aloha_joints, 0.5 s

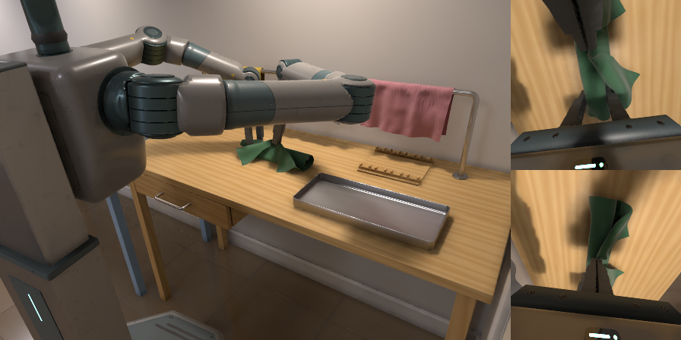R joints 78 44 -83 99 87 -76 -25, 638 -197 874, 6 26 -96, -98 21 0, 2. L joints 95 -5 -121 64 -69 64 -38, 660 -95 818, -1 -1 -100, -98 20 1, 44. Torso joints 681. Base. Camera -428 -751 1419, 75 46 -48, 48 -87 -8
[1.658, -0.094, -2.120, 1.118, -1.204, 1.111, -0.671, 0.34, 1.362, 0.772, -1.449, 1.721, 1.526, -1.320, -0.438, 0.02, 0.681, 0.000, 0.000, 0.000]

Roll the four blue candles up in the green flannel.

[1.663, -0.102, -2.128, 1.125, -1.216, 1.107, -0.660, 0.32, 1.354, 0.756, -1.454, 1.682, 1.520, -1.319, -0.460, 0.03, 0.681, 0.000, 0.000, 0.000]
